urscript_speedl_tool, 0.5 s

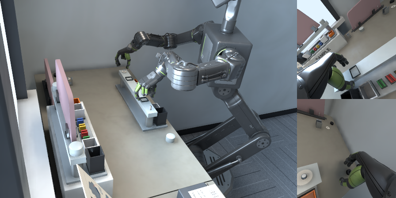R -78 785 1610, 0 100 -1, -88 0 47, 46, tips 15 17 125, 24 78 126, 6 78 125, -10 40 66, -21 39 60. L 60 740 1202, 1 100 0, 93 -1 37, 58, tips 15 -10 125, 23 -83 126, 6 -83 126, -10 -40 66, -22 -39 59. Base. Camera 879, 5 53 85, 99 -10 0

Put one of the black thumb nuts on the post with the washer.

speedl(in_tool([-0.098, 0.074, 0.073, -0.01, 0.00, 0.75]), a=5) # right
rq_move(154) # right
set_thumb([0.000, 0.008, -0.001]) # right
set_index([0.000, -0.006, -0.001]) # right
set_middle([0.000, -0.006, -0.001]) # right
set_ring([0.000, 0.000, 0.000]) # right
set_little([0.000, -0.002, 0.000]) # right
speedl(in_tool([0.001, 0.000, 0.000, 0.00, 0.00, 0.00]), a=5) # left
rq_move(102) # left
set_thumb([0.000, 0.000, 0.000]) # left
set_index([0.000, 0.000, 0.000]) # left
set_middle([0.000, 0.000, 0.000]) # left
set_ring([0.000, 0.000, 0.000]) # left
set_little([0.000, 0.000, 0.000]) # left
set_base([0.000, 0.000, 0.000])
